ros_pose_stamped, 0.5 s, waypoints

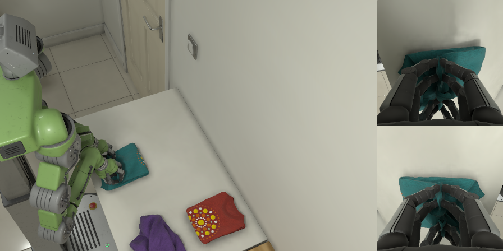R 274 -81 42, 38 0 -93, -93 0 -38, 0, tips 18 -6 147, 18 10 146, -18 7 146, -18 -10 147. L 270 30 42, 38 0 -93, 93 0 38, 0, tips 19 5 147, 18 -11 147, -18 -9 146, -18 8 148. Base. Camera 91 -1032 1658, 29 53 -79, 90 -43 5
right_pose: {position: {x: 0.2736, y: -0.0815, z: 0.0420}, orientation: {x: -0.693, y: 0.694, z: -0.134, w: 0.138}}
right_gripper: {position: 0.0002}
right_thumb: {thumb_x: 0.0182, thumb_y: -0.0062, thumb_z: 0.1468}
right_index: {index_x: 0.0184, index_y: 0.0100, index_z: 0.1463}
right_middle: {middle_x: -0.0184, middle_y: 0.0067, middle_z: 0.1457}
right_ring: {ring_x: -0.0184, ring_y: -0.0100, ring_z: 0.1465}
left_pose: {position: {x: 0.2696, y: 0.0301, z: 0.0420}, orientation: {x: 0.693, y: 0.695, z: 0.135, w: 0.136}}
left_gripper: {position: 0.0000}
left_thumb: {thumb_x: 0.0188, thumb_y: 0.0052, thumb_z: 0.1469}
left_index: {index_x: 0.0184, index_y: -0.0108, index_z: 0.1466}
left_middle: {middle_x: -0.0184, middle_y: -0.0090, middle_z: 0.1462}
left_ring: {ring_x: -0.0184, ring_y: 0.0083, ring_z: 0.1476}
base: {forward: 0.0000, left: 0.0000, turn_left: 0.000}

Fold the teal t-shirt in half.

right_pose: {position: {x: 0.2733, y: -0.0817, z: 0.0405}, orientation: {x: -0.693, y: 0.694, z: -0.134, w: 0.139}}
right_gripper: {position: 0.0000}
right_thumb: {thumb_x: 0.0185, thumb_y: 0.0243, thumb_z: 0.1262}
right_index: {index_x: 0.0184, index_y: -0.0306, index_z: 0.1178}
right_middle: {middle_x: -0.0184, middle_y: -0.0313, middle_z: 0.1181}
right_ring: {ring_x: -0.0184, ring_y: 0.0294, ring_z: 0.1184}
left_pose: {position: {x: 0.2691, y: 0.0304, z: 0.0397}, orientation: {x: 0.693, y: 0.693, z: 0.141, w: 0.140}}
left_thumb: {thumb_x: 0.0186, thumb_y: -0.0258, thumb_z: 0.1262}
left_index: {index_x: 0.0184, index_y: 0.0318, index_z: 0.1170}
left_middle: {middle_x: -0.0184, middle_y: 0.0310, middle_z: 0.1182}
left_ring: {ring_x: -0.0184, ring_y: -0.0358, ring_z: 0.1148}
base: {forward: 0.0002, left: 0.0002, turn_left: 0.000}
